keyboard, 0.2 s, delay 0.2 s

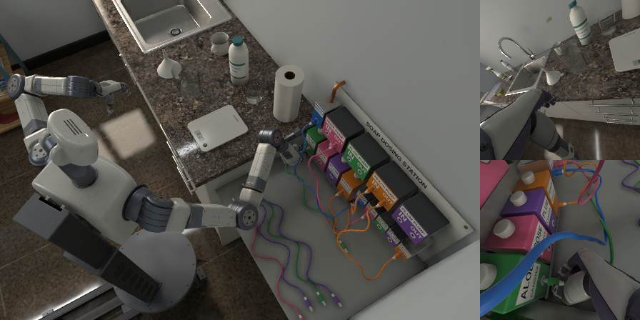R 215 1327 796, 49 64 59, 35 48 -81, 3, tips 14 33 124, 16 57 126, 7 45 63, -10 43 56, -22 42 51. L -526 1104 904, 0 100 0, -46 0 -89, 96, tips 15 12 123, 21 -106 124, 4 -106 125, -13 -107 122, -28 -104 102. Base. Camera 1375, -4 87 50, 100 4 0

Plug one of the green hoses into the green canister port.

R> x3
